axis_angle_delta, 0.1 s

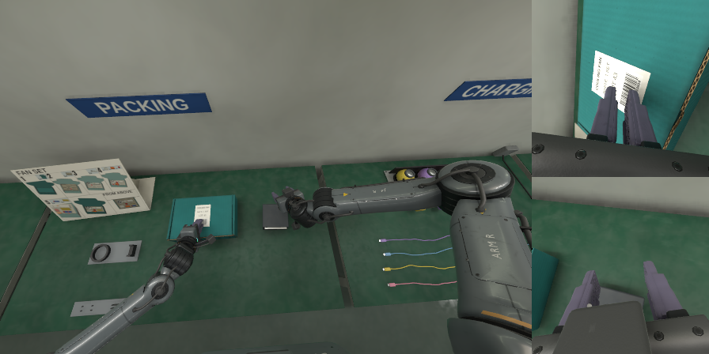R 483 -85 194, 63 23 -74, 34 -94 0, 55. L 388 271 129, 69 1 -72, -72 0 -69, 13. Base. Camera 222 -4 898, 43 -3 -90, -6 -100 0

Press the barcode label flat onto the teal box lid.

right position: 0.0 0.0 0.0
left position: -1.5 0.0 3.8; rotation: 0.39 0.79 -0.47 0.1; gripper: 5.3
base: 0.0 0.0 0.0
